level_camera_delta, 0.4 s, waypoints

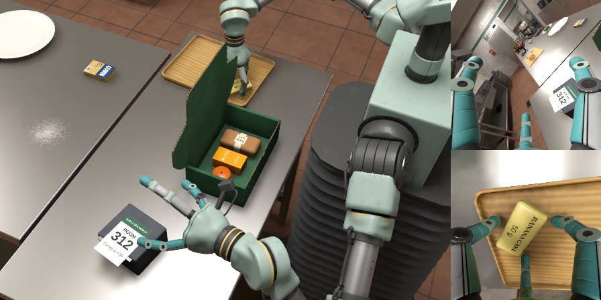R 60 1113 1206, 4 100 -8, -44 9 89, 92, tips 0 -54 146, 47 27 147, -47 27 147. L -101 830 558, -81 11 58, 58 31 75, 142, tips 0 82 147, 71 -41 147, -71 -41 147. Base. Camera 2019, 2 77 64, 100 -3 0

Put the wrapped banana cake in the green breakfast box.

R500499500500498500467t500515500i486492500m515492500 L501500500500500500500 B500500500
